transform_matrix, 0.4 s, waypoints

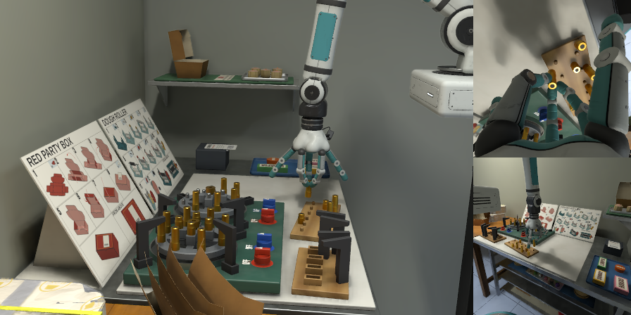R 426 -56 96, 0 0 -100, -3 100 0, 11, tips 0 -14 146, 102 -33 139, 8 11 147, -8 11 146, -103 -33 137. Base. Camera 497 1464 525, 9 -97 -24, -100 -9 2
matrix: -1.000 -0.029 0.001 0.426 -0.029 1.000 0.002 -0.056 -0.001 0.002 -1.000 0.096; gripper: 0.011; thumb: 0.000 -0.014 0.146; index: 0.102 -0.033 0.139; middle: 0.008 0.011 0.147; ring: -0.008 0.011 0.146; little: -0.103 -0.033 0.137
base: 0.000 0.000 0.000

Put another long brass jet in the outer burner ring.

matrix: -1.000 -0.030 -0.001 0.497 -0.030 1.000 0.002 -0.035 0.000 0.002 -1.000 0.142; gripper: 0.000; thumb: 0.000 -0.004 0.141; index: 0.095 -0.031 0.142; middle: 0.003 0.003 0.142; ring: -0.004 0.005 0.142; little: -0.092 -0.030 0.143
